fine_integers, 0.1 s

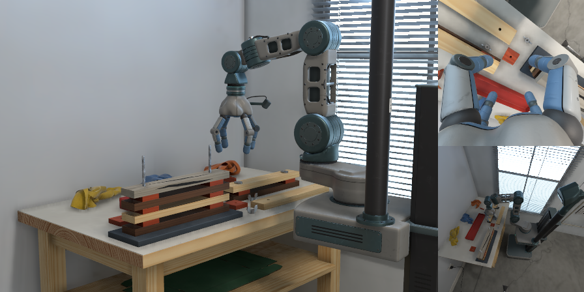R 502 -35 1038, 1 0 -100, 33 95 0, 99, tips 0 -59 158, 59 0 158, 0 59 157, -59 0 157. Base. Camera -646 1482 1337, 62 -77 -16, -78 -62 0
50247,-3503,103805,5172,30916,55,9928,0,-5922,15757,5923,0,15762,0,5906,15717,-5914,0,15713,0,0,0

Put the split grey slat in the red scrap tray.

50298,-1778,108335,6715,30680,-65,9992,0,-6001,15707,5946,0,15725,0,5977,15717,-5972,0,15712,4,0,3
